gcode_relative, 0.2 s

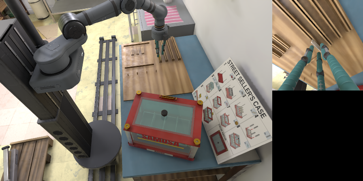R 603 325 66, -1 0 -100, 100 -1 -1, 30. Base. Camera 441 -647 875, -3 63 -77, 99 -8 -10

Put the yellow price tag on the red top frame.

G91 G1 X0.2 Y-0.1 Z-8.7
